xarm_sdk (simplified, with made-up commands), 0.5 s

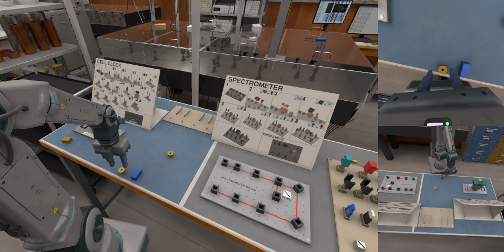R 320 28 49, 0 1 -100, 6 -100 -1, 42. Base. Camera -78 -333 595, 77 16 -62, 19 -98 -1
arm.set_servo_cartesian([319.5, 27.6, 49.3, -179.6, -0.2, 3.3])
arm.set_gripper_position(326)
base.move(0.0, 0.0, 0.0)

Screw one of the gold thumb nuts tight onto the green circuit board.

arm.set_servo_cartesian([316.8, 23.6, 42.5, -180.0, 0.0, 4.6])
